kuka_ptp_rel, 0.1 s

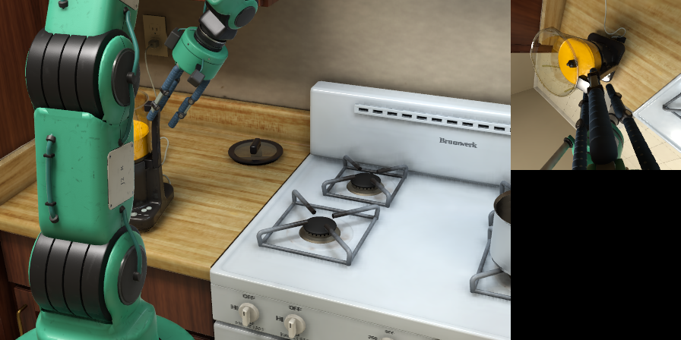R joints -6 11 11 108 -140 -60 92, 616 225 255, -10 55 -83, 93 -25 -28, 44. Torso joints 153. Camera -716 -611 909, 81 38 -45, 41 -91 -3

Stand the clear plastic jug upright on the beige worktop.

PTP_REL {A1 -0.69, A2 0.04, A3 0.08, A4 0.08, A5 -0.38, A6 0.64, A7 0.65}
GRIP(3.6)
